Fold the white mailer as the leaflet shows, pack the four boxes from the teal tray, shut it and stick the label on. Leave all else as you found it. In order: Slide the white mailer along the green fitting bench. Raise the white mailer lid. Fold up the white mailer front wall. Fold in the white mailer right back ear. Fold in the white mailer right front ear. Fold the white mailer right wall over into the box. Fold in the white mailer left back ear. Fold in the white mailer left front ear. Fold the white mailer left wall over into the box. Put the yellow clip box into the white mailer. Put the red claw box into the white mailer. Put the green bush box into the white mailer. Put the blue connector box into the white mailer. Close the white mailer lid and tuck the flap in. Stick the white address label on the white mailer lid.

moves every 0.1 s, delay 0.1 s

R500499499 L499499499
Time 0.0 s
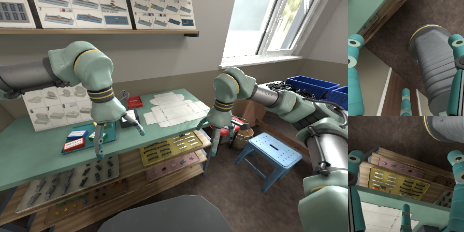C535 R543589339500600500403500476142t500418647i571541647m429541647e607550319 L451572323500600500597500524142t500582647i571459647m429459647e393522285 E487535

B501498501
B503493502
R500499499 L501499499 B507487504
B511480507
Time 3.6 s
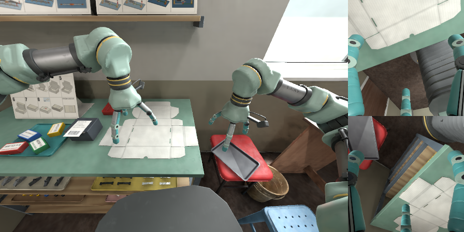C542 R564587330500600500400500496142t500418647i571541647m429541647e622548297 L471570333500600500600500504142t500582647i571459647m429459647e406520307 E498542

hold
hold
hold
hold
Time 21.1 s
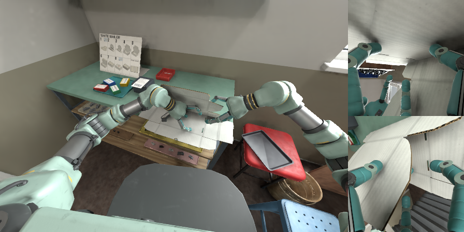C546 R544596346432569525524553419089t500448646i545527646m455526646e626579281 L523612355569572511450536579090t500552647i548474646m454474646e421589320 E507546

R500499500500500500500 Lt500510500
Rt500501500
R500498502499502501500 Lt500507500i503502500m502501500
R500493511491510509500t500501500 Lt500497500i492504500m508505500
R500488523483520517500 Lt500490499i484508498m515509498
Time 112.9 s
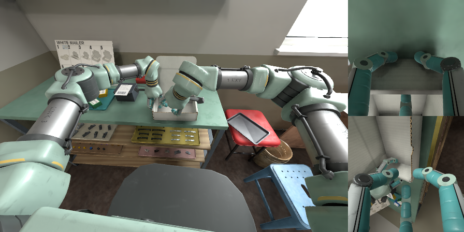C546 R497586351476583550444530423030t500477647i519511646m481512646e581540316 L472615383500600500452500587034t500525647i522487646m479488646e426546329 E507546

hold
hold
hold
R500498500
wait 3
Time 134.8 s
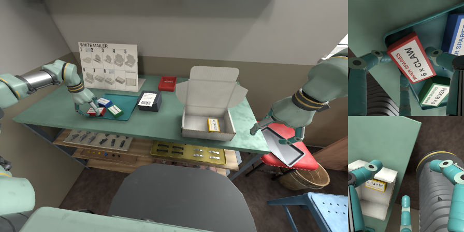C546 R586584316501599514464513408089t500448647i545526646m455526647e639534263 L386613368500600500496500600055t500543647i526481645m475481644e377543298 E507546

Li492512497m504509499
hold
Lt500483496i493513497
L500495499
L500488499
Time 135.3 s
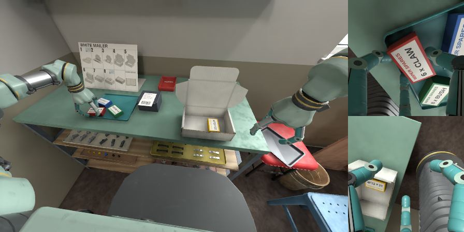C546 R586584316501599514464514408089t500448647i545526646m455526647e639534263 L386613368500600500496500600055t500543647i526481645m474481645e377543298 E507546

L501473499i494514496m503510498
L501455499
L508443498500497500500
L520441497499492500500
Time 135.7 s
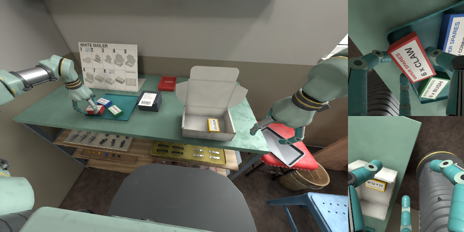C546 R586584316501599514464513408089t500448647i545526646m455526647e639534263 L386605368500600500496500600056t500544647i526482645m474482645e377538297 E507546

L536451495498486501500
L551469493497480501500i495515496m502509498
L562484493497476501500
L567493492497473501500i490509496m508508496
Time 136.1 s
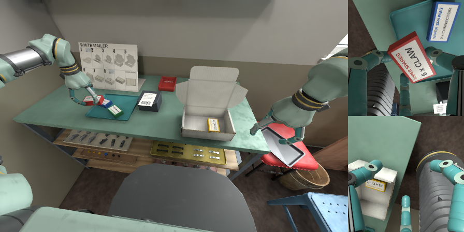C546 R586584316501599514464514408089t500448647i545526646m455526647e639534264 L397590367500600499480501598055t500544647i526482645m474482645e381532300 E507546

L569497492497472501500
L569498491497472501500
L570498491497472501500e528496524
L570498492497472502500i495509498m505510498
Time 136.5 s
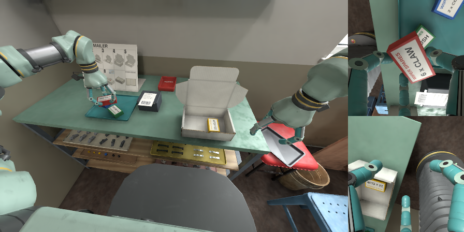C546 R586584316501599514464513408089t500448647i545526646m455526647e639534263 L420590365499600495451504587053t500543646i523482644m476481644e387531306 E507546

L570498492497472502500
L570499492497472502500
L569499491498472502500
L569498491498472502500
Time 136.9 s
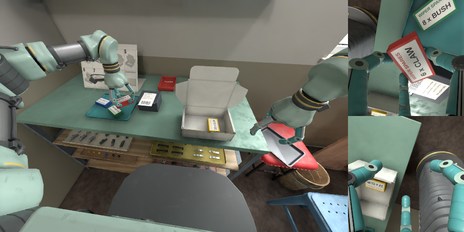C546 R586583316501599514464513408089t500448647i545526646m455526647e639534263 L442589363499600492426505568053t500543646i523482645m476481645e399530315 E507546

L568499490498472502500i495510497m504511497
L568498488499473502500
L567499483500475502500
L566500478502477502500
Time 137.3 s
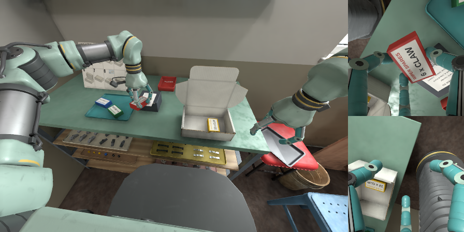C546 R585583316501599514464513408089t500448647i545526646m455526647e639534263 L465589360499599489409503542053t500544646i523482645m476481645e412531323 E507546

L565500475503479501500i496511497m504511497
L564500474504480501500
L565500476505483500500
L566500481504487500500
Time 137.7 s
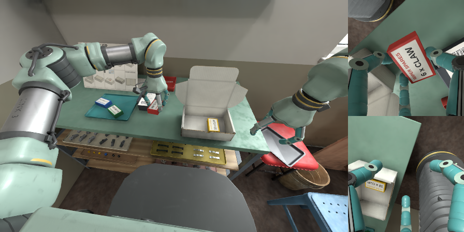C546 R585583316501599514464513408089t500448647i545526646m455526647e639534263 L486589353499600492402500519044t500537645i521486643m477485643e425533328 E507546

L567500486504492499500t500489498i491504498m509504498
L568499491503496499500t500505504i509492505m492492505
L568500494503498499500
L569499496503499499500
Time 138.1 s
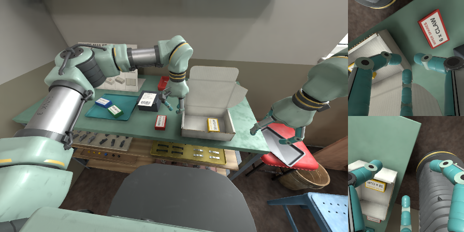C546 R585584316501599514464513408089t500448647i545526646m455526647e638534263 L508590349499600497401500510033t500527645i520489644m479489644e444534330 E507546

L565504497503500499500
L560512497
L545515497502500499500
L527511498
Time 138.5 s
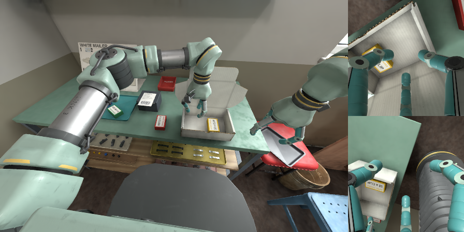C546 R585584316501599514464513408089t500448647i545526646m455526647e638534263 L529592349500600499401500510049t500532647i528484647m471483647e463536329 E507546

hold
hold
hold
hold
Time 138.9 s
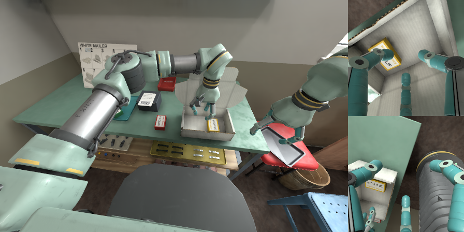C546 R585583316501599514464513408089t500448647i545526646m455526647e638534264 L534594349500600500400500510049t500532647i528484647m471483647e466537329 E507546

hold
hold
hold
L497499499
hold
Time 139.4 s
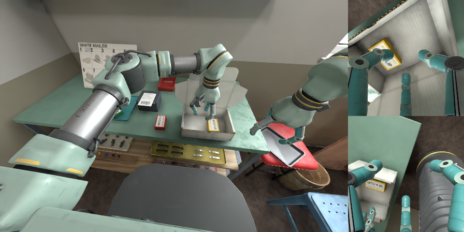C546 R585584316501599514464513408089t500448647i545526646m455526647e638534263 L534594349500600500400500510049t500532647i528484647m471483647e466537329 E507546

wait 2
L499498499
hold
L496497499t500504500i503498500m497499500
L479492497t500507500i505497500m495497500
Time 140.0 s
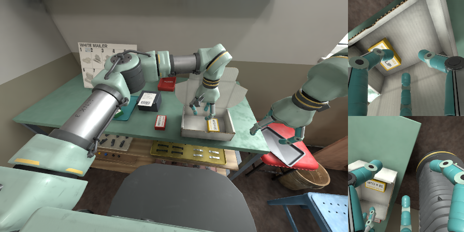C546 R585584316501599514464513408089t500448647i545526646m455526647e638534263 L534594349500600500400500510050t500533647i529484647m471483647e466537329 E507546

L460487495t500503500i502498500m498499500
L444487495499500500500t500508500i507496500m493496500
L437490497498499500500t500503500i503498500m497498500
L434494498t500510500i509495500m491494500
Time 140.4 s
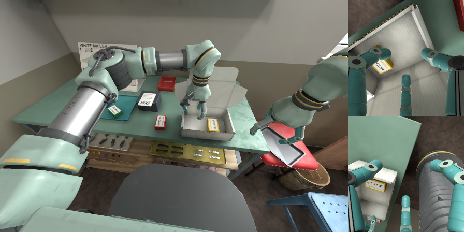C546 R585583316501599514464513408089t500448647i545526646m455526647e638534264 L519591348500600499400500510064t500541647i535480647m465480647e450535331 E507546

L434497500498499501500t500502500i503498500m498498500
L434502503499499501500t500509500i509495500m491495500
L436507506500498501500t500503500i503498500m497499500
L442518509501498500500t500509500i508495500m492496500
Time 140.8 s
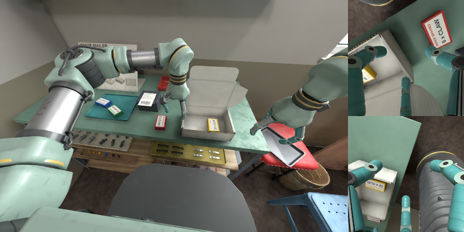C546 R585584316501599514464513408089t500448647i545526646m455526647e638534263 L498591349500600498400500508080t500548647i541476647m459476647e431535329 E507546

L451526511502498500500
L468522509
L483513504
hold
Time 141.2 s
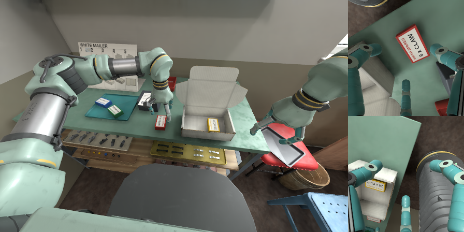C546 R586583316501599514464513408089t500448647i545526646m455526647e639534263 L486599352500600500400500506091t500554647i546473647m454474647e420539327 E507546

hold
hold
hold
L501509501
L502520503
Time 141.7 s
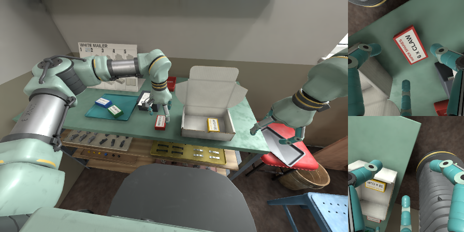C546 R585584316501599514464513408089t500448647i545526646m455526647e639534263 L486599352500600500400500506091t500554647i547473647m454473647e420540327 E507546

L502529503
L501531502
L500530500
L499527499
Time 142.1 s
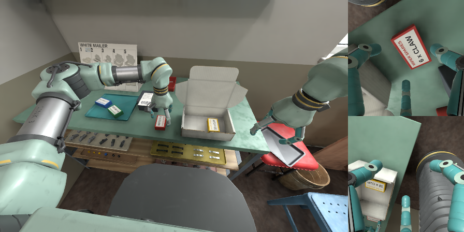C546 R585584316501599514464513408089t500448647i545526646m455526647e638534263 L487608353500600500400500506091t500554647i547473647m454473647e421546328 E507546

L499519499
hold
hold
Lt500497500i497502500m503502500
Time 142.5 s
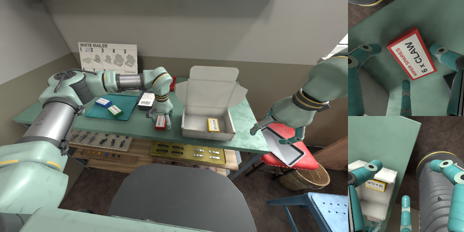C546 R585584316501599514464513408089t500448647i545526646m455526647e639534263 L487614353500600500400500506091t500554647i547473647m454473647e421549328 E507546

Lt500489500i490506500m510506500
hold
Lt500489500i490506500m510506500
Lt500488499i489506499m511506499
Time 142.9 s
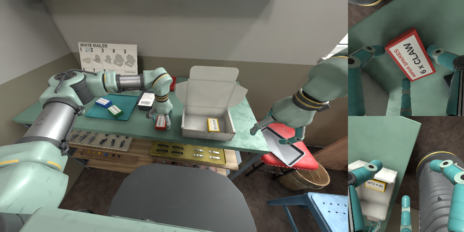C546 R585584316501599514464513408089t500448647i545526646m455526647e639534263 L487614353500600500400500506073t500545647i539478647m462478647e421549328 E507546

Lt500496499i496503499m504502499
Lt500490497i490507497m510507497
Lt500484495i484512494m516512494
Lt500482495i483513494m517513494
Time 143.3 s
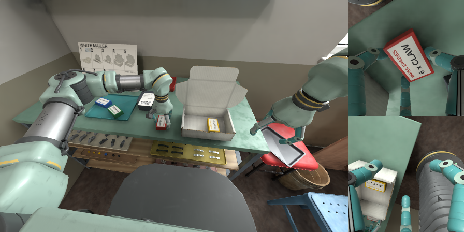C546 R585584316501599514464513408089t500448647i545526646m455526647e639534263 L487614353500600500400500506064t500542647i532479646m467479646e421549328 E507546

Lt500479495i485513495m517516494
Lt500478495i490514496m510514496
Lt500480495i493515496m505513497
Li496515497m502514498
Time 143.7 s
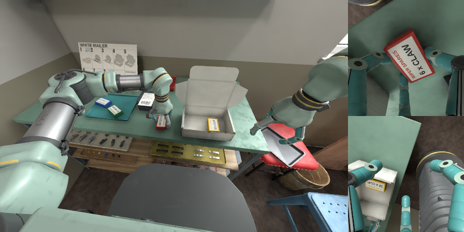C546 R585584316501599514464513408089t500448647i545526646m455526647e639534263 L487614353500600500400500506051t500542647i523481644m478482644e421549328 E507546

Li497516497m501514498
hold
L499495499t500479495i498517497m500515497
L499488499
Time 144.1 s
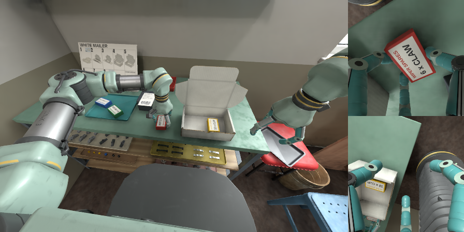C546 R585584316501599514464513408089t500448647i545526646m455526647e639534263 L487614353500600500400500506052t500543647i524481645m477483645e421549328 E507546

L499473498i500517497m499515498
L499454497
L504442495t500477494i501516497m498515498
L514438494
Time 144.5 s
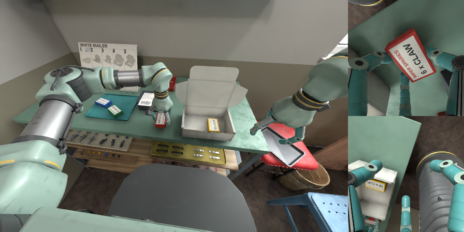C546 R585584316501599514464513408089t500448647i545526646m455526647e639534263 L487605352500600500400500506052t500545647i524483645m477484645e421542327 E507546

L530450493
L547468493500501500500
L560485493500502500500
L567494494
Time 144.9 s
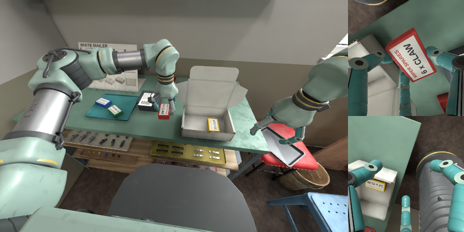C546 R585583316501599514464514408089t500448647i545526646m455526647e639534263 L497590351500600500400500507052t500545647i524483645m477484645e433534329 E507546

L569498494500502500500
L569499494500502500500
L566504493
L560512494
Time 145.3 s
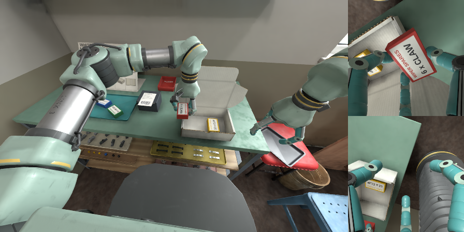C546 R585584316501599514464513408089t500448647i545526646m455526647e638534263 L519590350499600500400499509052t500545647i524483645m477484645e454533330 E507546

L546515495501501499500
L527511497
hold
hold
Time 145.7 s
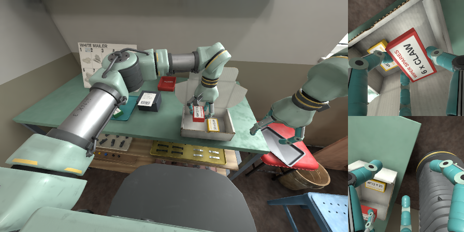C546 R585584316501599514464513408089t500448647i545526646m455526647e638534263 L534594349500600500401500510052t500545647i524483645m477484645e466536329 E507546

hold
hold
L499514498500502500500
L498530498500504500500
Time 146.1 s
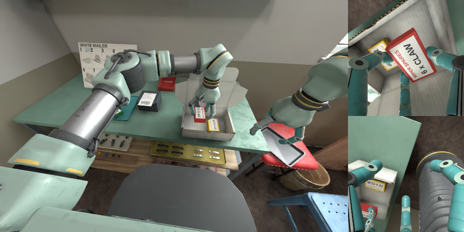C546 R585583316501599514464514408089t500448647i545526646m455526647e638534263 L534594349500600500401500510052t500545647i524483645m477484645e466537329 E507546

L497543498
L497545498
L498537498
L498527498t500482496i498508499m500507499
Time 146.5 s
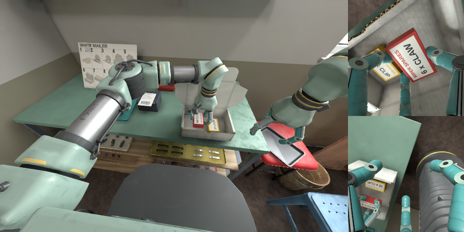C546 R585584316501599514464513408089t500448647i545526646m455526647e638534263 L534608348500600500401500514052t500545647i524483645m477484645e465546330 E507546

L499515499t500494499i500504500m499503500
L499507499t500501500i501500500m499500500
Lt500502500i502500500m498500500
Lt500503500i504499500m496499500
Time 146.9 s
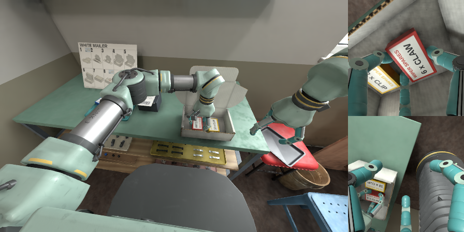C546 R585584316501599514464513408089t500448647i545526646m455526647e638534263 L534613348500600500401500514055t500547647i524482645m477483645e465549330 E507546

Lt500503500i505498500m495498500
Lt500511500i519491501m479490501
Li518492501m481491501
Lt500505499i514494501m485493501
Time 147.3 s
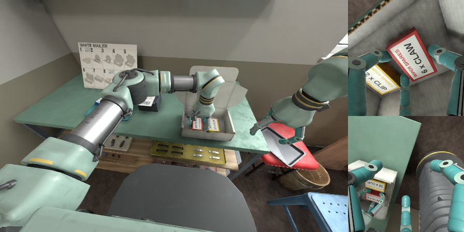C546 R585584316501599514464513408089t500448647i545526646m455526647e638534263 L534614348500600500401500514075t500555647i535477646m466478646e465549330 E507546

Lt500497499
Lt500494500
Li501500500
hold
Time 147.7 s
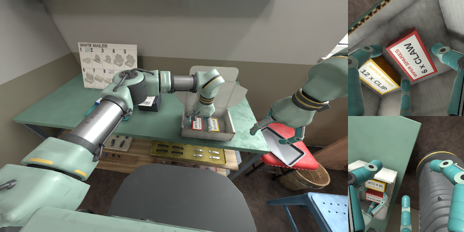C546 R585584316501599514464513408089t500448647i545526646m455526647e638534263 L534613348500600500401500514088t500554646i544474646m456474646e465549330 E507546

hold
L499477499
L497455499
L491439499
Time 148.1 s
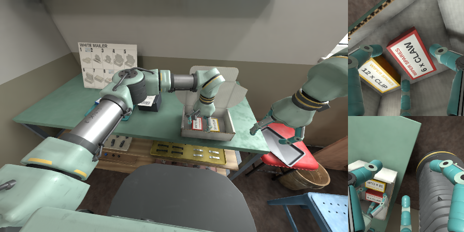C546 R585584316501599514464513408089t500448647i545526646m455526647e638534263 L534608348500600500401500514088t500552647i544474646m456474646e465545330 E507546

L481439499499500500500i501500500m499500500
L464453500
L448469501498499500500t500501499i502500500m498500500e453484503
L436484502497498501500t500501499e444496504
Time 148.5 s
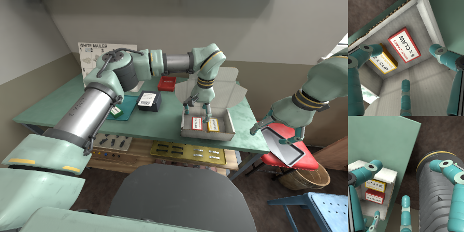C546 R585584316501599514464513408089t500448647i545526646m455526647e638534264 L524592349500600500401500513089t500552647i545474646m455474646e456535330 E507546

L432492502497498501500t500501500i501499500e438500501
L431495503497498501500i501499500m499499500
L431497505497497501500
L431497510496495501500
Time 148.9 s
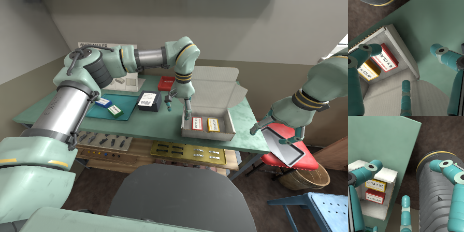C546 R585584316501599514464513408089t500448647i545526646m455526647e638534263 L503590350500600497401500511091t500553647i546473646m454473646e436534330 E507546

L433497516496493501500
L434498522496491501500
L436498527496489501500
L436498529496486502500
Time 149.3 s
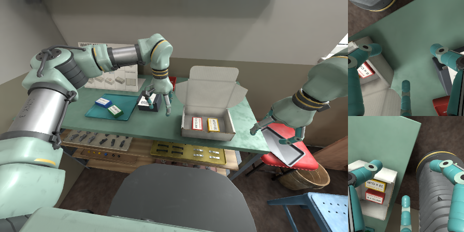C546 R585583316501599514464513408089t500448647i545526646m455526647e639534263 L482590356499600492400500502091t500553647i546473646m454473646e420534326 E507546

L436497528497484502500
L435498524500480502500
L434499520502477502500
L433500517504475502500
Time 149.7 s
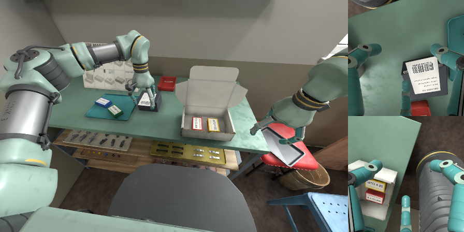C546 R585584316501599514464513408089t500448647i545526646m455526647e639534263 L461589364500600490402498481091t500553647i546473646m454473646e409533322 E507546

L432500516504473502500
L432500515504472502500
L432500515505472502500
L432500515505472502500
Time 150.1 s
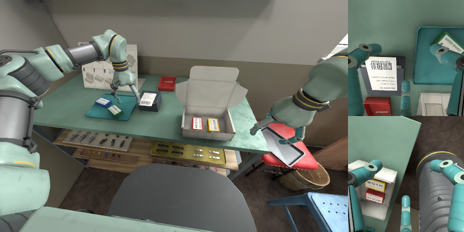C546 R586583316501599514464513408089t500448647i545526646m455526647e639534263 L439590370500600494412497452091t500553647i546473646m454473646e398535316 E507546

L434503514505472501500
L442514512504476500500
L454526509503481500500
L471524506502488501500
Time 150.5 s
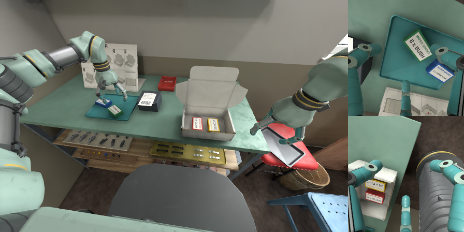C546 R586583316501599514464514408089t500448647i545526646m455526647e639534263 L420594374501600499429500429091t500553647i546473646m453473646e390539311 E507546

hold
L496505500
L499500499
hold
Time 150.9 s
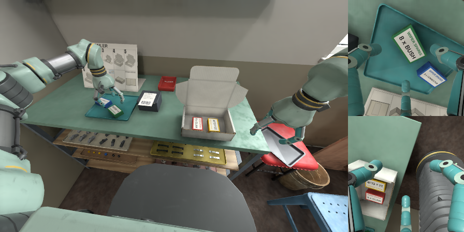C546 R586583316501599514464513408089t500448647i545526646m455526647e639534263 L416598375500600500433500426091t500553647i546473646m453473646e389541310 E507546

hold
L501510501500499500500
L501520502
L502529502500498500500
L501531501
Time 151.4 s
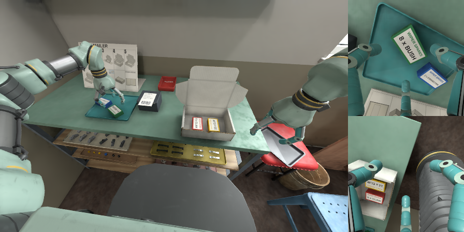C546 R586583316501599514464514408089t500448647i545526646m455526647e639534263 L416602376500600500434499425091t500553647i546473646m453473646e389544311 E507546

L500531500
L500527499
L500518499
L500509499
